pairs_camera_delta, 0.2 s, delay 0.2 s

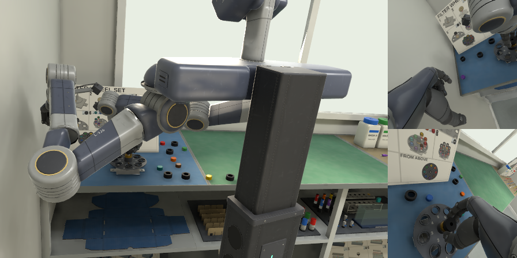R -254 82 1309, -11 94 32, 61 -18 77, 29, tips 15 24 124, 25 68 126, 6 69 126, -10 43 56, -22 41 51. L -410 19 1041, -11 94 32, 47 33 -82, 54, tips 15 1 124, 15 -94 125, 6 -43 75, -10 -40 66, -21 -39 59. Base. Camera 613, 11 -94 -32

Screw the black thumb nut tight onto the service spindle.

R: position x=+20 y=+0 z=+7 rotation rx=+1.0 ry=-7.8 rz=-2.7 grip=+14 thumb thumb_x=+0 thumb_y=-6 thumb_z=+0 index index_x=-1 index_y=+8 index_z=-1 middle middle_x=+0 middle_y=+7 middle_z=-1 ring ring_x=+0 ring_y=-3 ring_z=+5 little little_x=+0 little_y=-2 little_z=+5 | L: position x=+0 y=+0 z=+0 grip=+1 thumb thumb_x=+0 thumb_y=+1 thumb_z=+0 index index_x=+0 index_y=+0 index_z=+0 middle middle_x=+0 middle_y=+0 middle_z=-1 ring ring_x=+0 ring_y=+0 ring_z=+0 little little_x=+0 little_y=+0 little_z=+0 | base forward=+0 left=+0 turn_left=+0.0
